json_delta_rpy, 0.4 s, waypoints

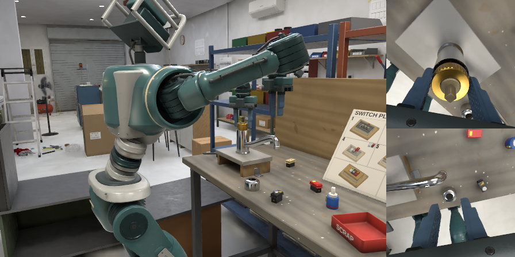R 445 -213 1080, -1 -1 -100, -10 -100 1, 30. L 487 22 997, 0 0 -100, 50 -86 0, 49. Base. Camera -336 -986 1232, 49 85 -19, 87 -50 -3

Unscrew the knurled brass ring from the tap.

{"right": {"position": {"x": -0.5, "y": 0.1, "z": 0.3}}, "left": {"position": {"x": -1.7, "y": 0.1, "z": 1.1}, "rotation": {"roll": -0.1, "pitch": 0.2, "yaw": 51.9}, "grip": 0.36}, "base": {"forward": 0.1, "left": 0.0, "turn_left": 0.0}}
